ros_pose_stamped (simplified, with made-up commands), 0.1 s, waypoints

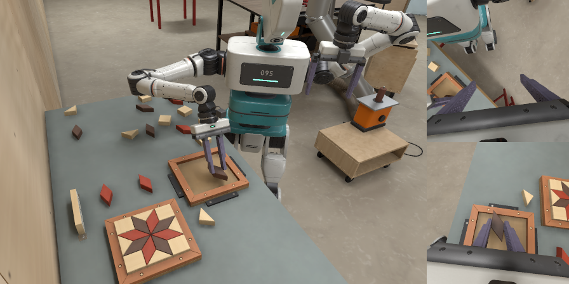R 491 -155 933, 43 25 -87, 51 -86 0, 35. L 316 198 1172, 0 0 -100, 0 100 0, 128. Base. Camera 1266 -131 1657, -79 -5 -62, -9 99 4
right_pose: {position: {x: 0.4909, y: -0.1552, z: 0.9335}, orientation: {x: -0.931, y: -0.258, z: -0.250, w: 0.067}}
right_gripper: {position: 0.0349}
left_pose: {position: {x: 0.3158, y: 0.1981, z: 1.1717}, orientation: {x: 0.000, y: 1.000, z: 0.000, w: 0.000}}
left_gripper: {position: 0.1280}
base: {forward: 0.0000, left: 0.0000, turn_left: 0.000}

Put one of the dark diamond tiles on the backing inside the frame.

right_pose: {position: {x: 0.4907, y: -0.1553, z: 0.9318}, orientation: {x: -0.931, y: -0.258, z: -0.250, w: 0.068}}
right_gripper: {position: 0.0248}
left_pose: {position: {x: 0.3157, y: 0.1982, z: 1.1716}, orientation: {x: 0.000, y: 1.000, z: 0.000, w: 0.000}}
